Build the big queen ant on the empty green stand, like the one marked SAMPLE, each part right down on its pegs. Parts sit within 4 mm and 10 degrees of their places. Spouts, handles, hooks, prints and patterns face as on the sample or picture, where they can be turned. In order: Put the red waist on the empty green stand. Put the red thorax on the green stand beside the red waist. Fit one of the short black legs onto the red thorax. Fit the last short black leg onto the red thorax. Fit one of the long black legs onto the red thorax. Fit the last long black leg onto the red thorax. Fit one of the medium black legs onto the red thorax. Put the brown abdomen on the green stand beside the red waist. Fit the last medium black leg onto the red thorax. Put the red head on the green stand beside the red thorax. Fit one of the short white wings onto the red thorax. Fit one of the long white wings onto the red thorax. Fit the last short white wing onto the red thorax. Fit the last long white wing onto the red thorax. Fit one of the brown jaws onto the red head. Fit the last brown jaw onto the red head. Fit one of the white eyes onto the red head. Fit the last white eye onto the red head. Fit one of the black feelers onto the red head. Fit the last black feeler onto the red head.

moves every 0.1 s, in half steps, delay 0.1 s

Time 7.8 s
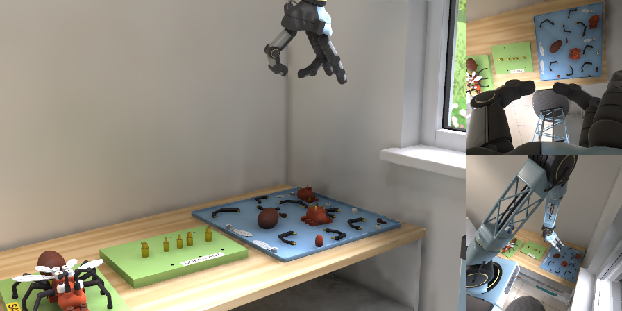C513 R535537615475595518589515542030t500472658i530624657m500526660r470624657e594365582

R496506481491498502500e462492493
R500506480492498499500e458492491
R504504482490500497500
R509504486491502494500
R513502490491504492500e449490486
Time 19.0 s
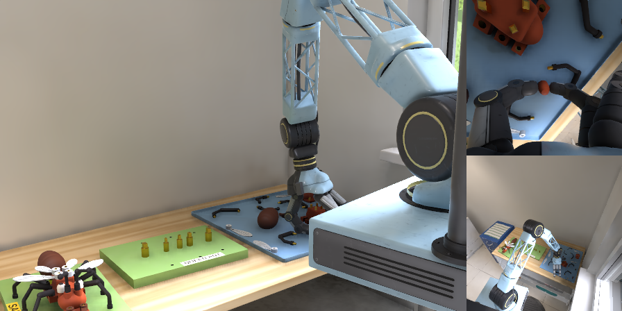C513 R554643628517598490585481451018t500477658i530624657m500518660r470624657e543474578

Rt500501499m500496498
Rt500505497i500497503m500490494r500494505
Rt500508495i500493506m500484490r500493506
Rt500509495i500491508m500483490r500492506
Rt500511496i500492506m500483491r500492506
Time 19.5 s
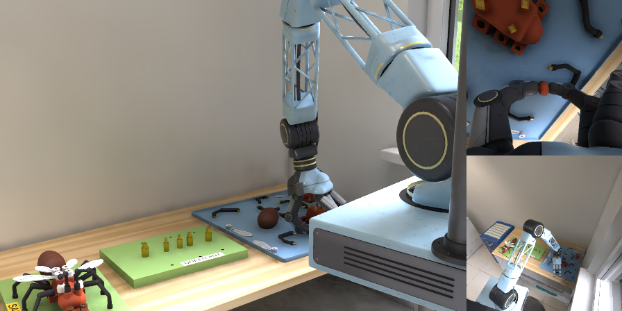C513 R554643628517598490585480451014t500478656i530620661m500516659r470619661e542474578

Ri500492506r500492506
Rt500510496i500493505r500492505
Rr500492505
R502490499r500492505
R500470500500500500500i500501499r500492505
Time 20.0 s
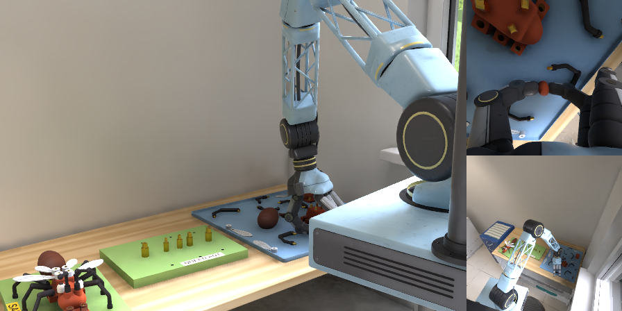C513 R554643628517598490585480451014t500479657i530607671m500515659r470607669e542474579

R486454495500498500500r500492505
R465456486500494500500r500492504
R431466474500488500500
R404474465500484500500e461480454
R386476458500480500500r500497501e456484451
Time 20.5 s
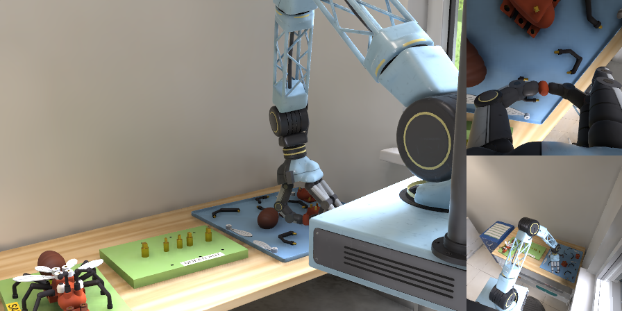C513 R544633624517598491588481456014t500479657i530603673m500515659r470597675e540468571

R381480454500480500500
R379480455500480500500
R379480455500480500500
R379480455498480501500
R379480455498480501500e460498457
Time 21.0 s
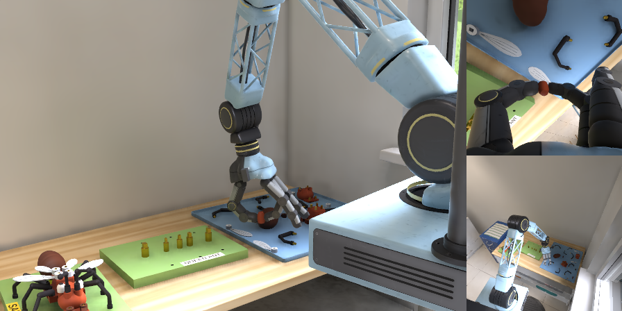C513 R514628613519598495594480473014t500479657i530603673m500515659r470594676e527465558

R381480454500480500500e462500459
R380480457500480500500
R379482455500480500500
R380482457500480500500
R386482458500480500500
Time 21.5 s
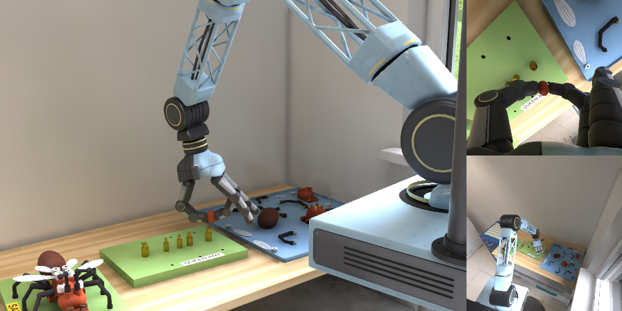C513 R483623602520598498597480490014t500479657i530603673m500515659r470594676e516466547

R394488462500482500500
R413500467500486500500
R436514475498490501500e475522494
R461522484498492501500e484520505
R484526495
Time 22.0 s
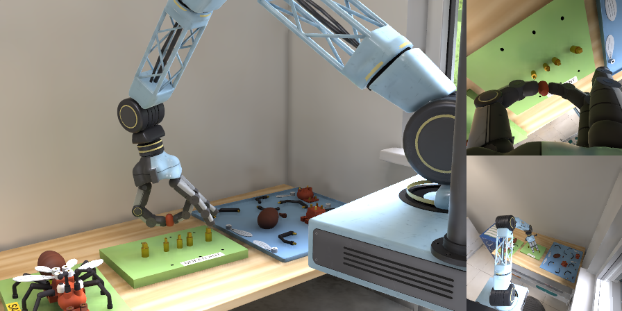C513 R460623594520598500598480503014t500479657i530603673m500515659r470594676e506471540

R494524499
R500518500501500502500
R501510502
hold
R500500500
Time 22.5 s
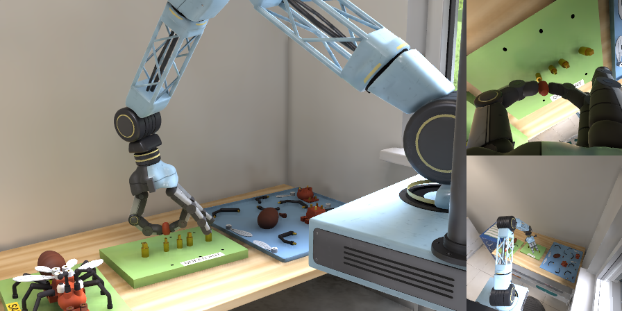C513 R459627594520598500598480504014t500479657i530603673m500515659r470594676e503474541

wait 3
R499504498500500507500
R497506500500500513500
R498506501
R498506501
R499508498
R502508499
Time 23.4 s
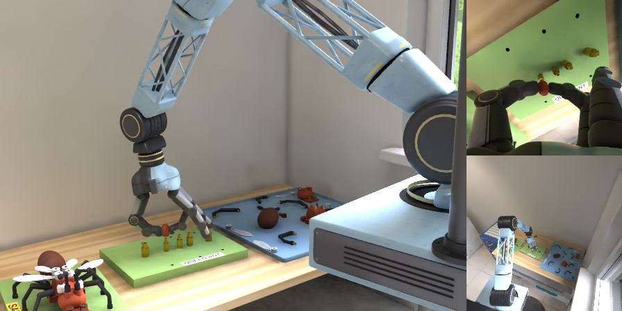C513 R458629594515599500599485504014t500479657i530603674m500515659r470594676e505473543

R501508502
R500508500
hold
R500504500
hold
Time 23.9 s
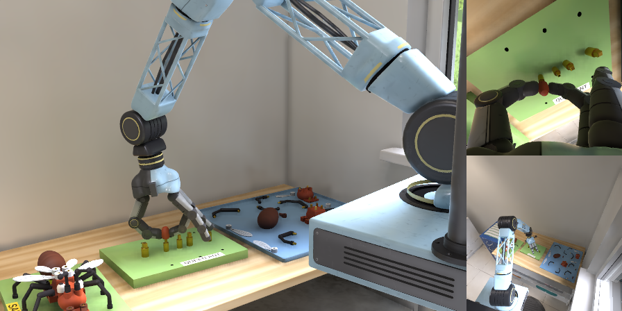C513 R458630594515599500599485504013t500479657i530603674m500516659r470594676e504474543

hold
R500506500
R500508500
R500512500
R500514500
R500518500t500510496m500484493
R500520500
R500500500
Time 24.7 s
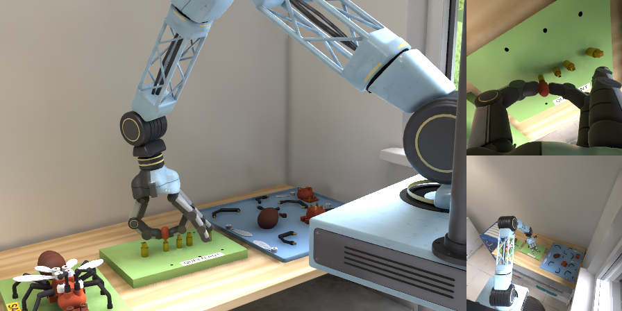C513 R458631594514599500599486504013t500480655i530603674m500516658r470594676e504474543

Rt500509498m500482491
hold
hold
hold
hold
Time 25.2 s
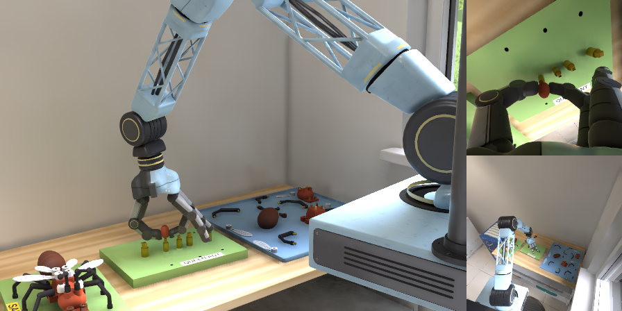C513 R458631594515599500599485504013t500479657i530603674m500516660r470594676e504474543

R503498500
R502496499
R502492499
R500490500501500502500
R500494500504500505500
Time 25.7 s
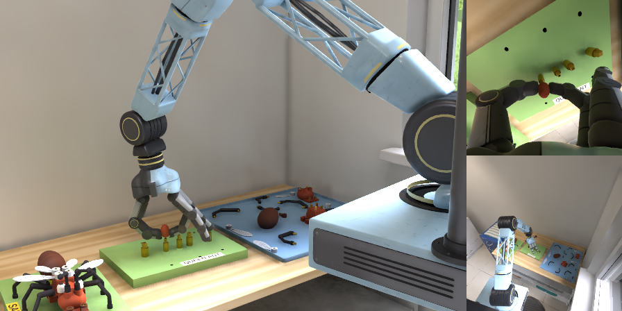C513 R458630594515599500599485504013t500479657i530603674m500516660r470594676e504474543

R500496500504500509500
R500498500503500510500
R500498503503500508500
R501500502501500504500
hold
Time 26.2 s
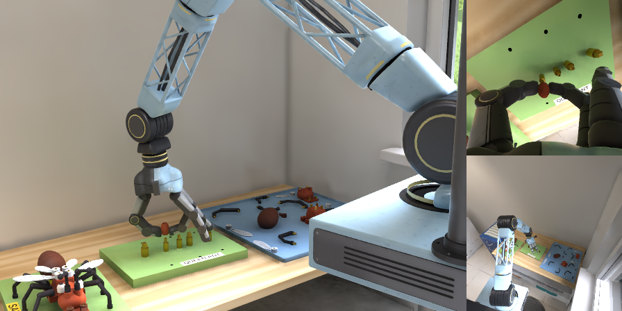C513 R458629594508600503600492503013t500479657i530603674m500516659r470594676e507471542

hold
hold
hold
R499504498502500503500
R499506498
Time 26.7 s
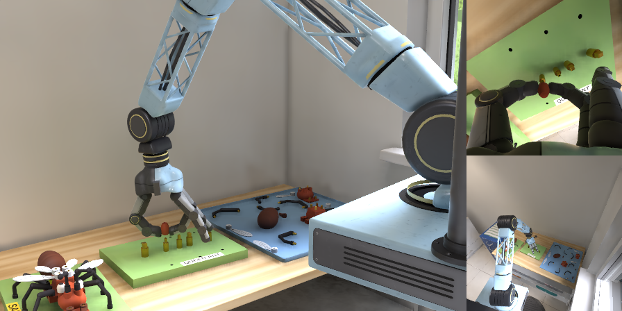C513 R458629594508600503600492504013t500479657i530603674m500515659r470594676e507470542

R500508497502500503500
R502508499
R503510500
R501508502
R498508501
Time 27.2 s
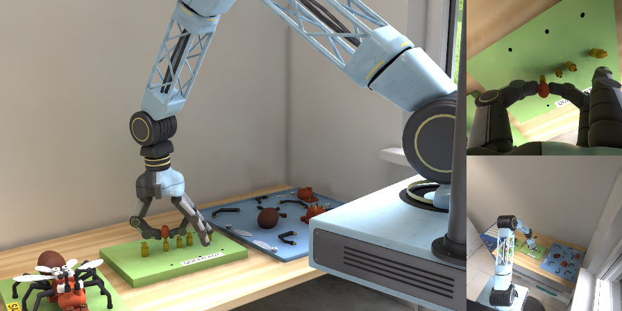C513 R458631594505600505600494503013t500479657i530603674m500515659r470594676e507471542

R500508500
hold
hold
hold
hold
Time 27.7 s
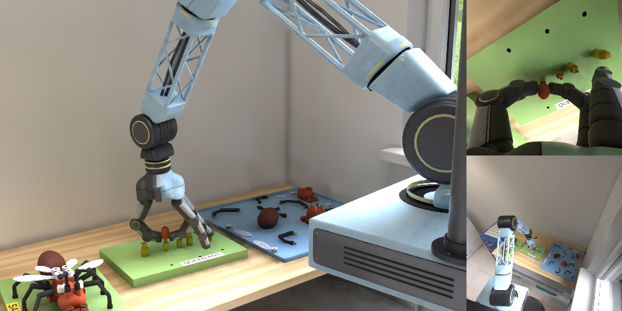C513 R458632594505600505600494503013t500479657i530603674m500515659r470594676e506472543

R498502501
R500504503
R500506503
R500510500
R500510500t500511495m500483491
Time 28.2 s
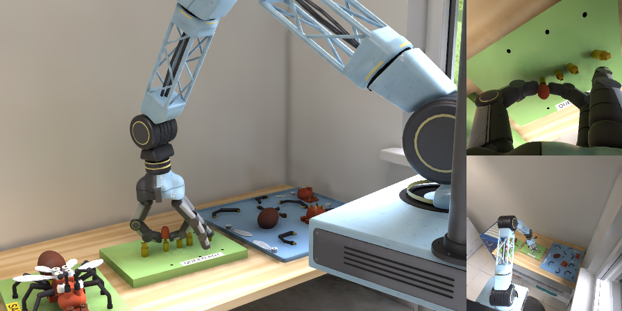C513 R458633594505600505600494503012t500479657i530603674m500515659r470594676e506472543

R497510500i500505497m500489496
Rt500508497m500488495
hold
Rt500507498m500487494
hold
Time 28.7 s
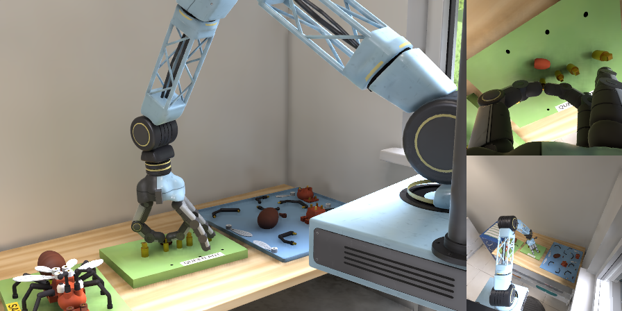C513 R458634594505600505600495503002t500485655i530607671m500509657r470594676e506473543

R499506498499500498500t500505498m500489495
R499496498t500501499m500496498
R499488498t500499500m500500499
R500486500m500501500
Rt500498500
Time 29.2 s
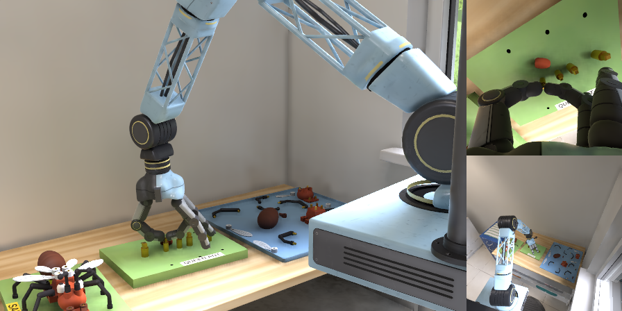C513 R458632594506600504600494504002t500485655i530608671m500510657r470594676e506472543

R500498500t500498500m500501500
Rt500495501i500507495m500507501r500514493
Rt500491502i500511492m500511502r500517491
Rt500489503i500509493m500513503r500517490
Rt500492502m500510502r500516489
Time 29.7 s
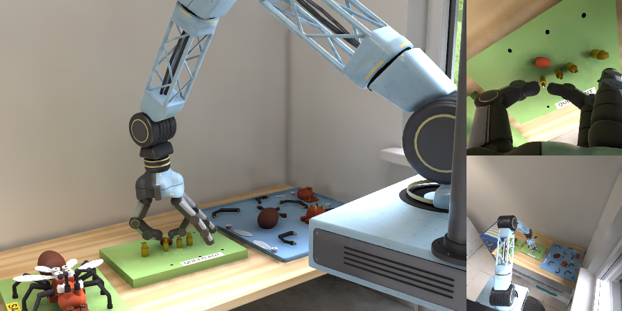C513 R458631594506600504600494504016t500479656i530614666m500517658r470607670e506471543

Ri500506494r500514490
Ri500508493r500511492
Rr500506495
R500498500
R500484503500492500500
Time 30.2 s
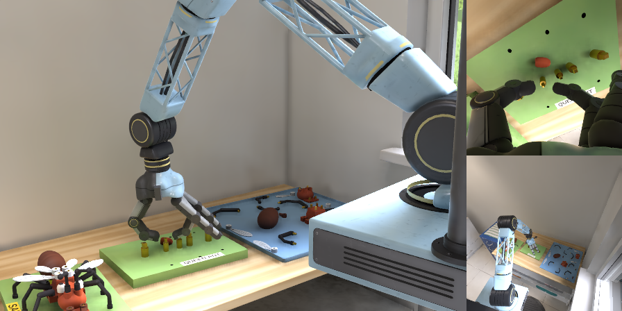C513 R458632594506600504600494504030t500472658i530623658m500525660r470623658e506471543

R499470506500478500500m500501500
R498470514497456500500
R497482520497434500500e534492539
R495494526497420500500
R494500525497414500500
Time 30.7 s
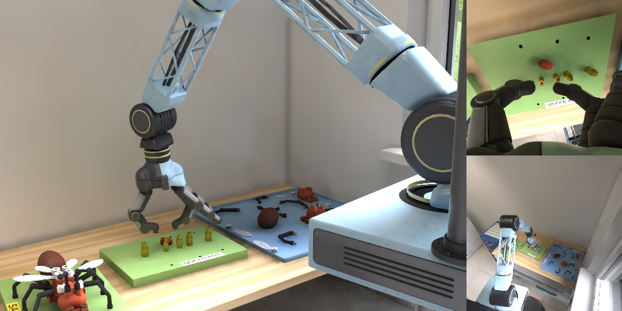C513 R457626597505600505592494539031t500472658i530624657m500526660r470623658e511469546

R492504523496416498500
R492506523497424500500
R497506520497438500500
R498506514498454501500
R497508510500468500500e514510525
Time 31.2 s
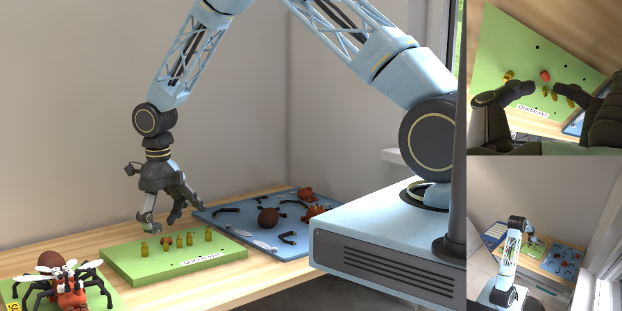C513 R456627603502600505548494587031t500472658i530624657m500526660r470623658e518471557

R498508507500478500500
R501510504500486500500
R500512500
R500510500500498500500
R500504500
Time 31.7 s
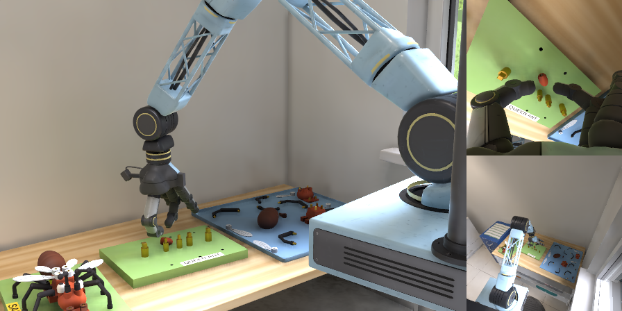C513 R455630604501600505535495594031t500472658i530624657m500526660r470623658e520473562

hold
hold
hold
R502518499
R500534497
R500542497
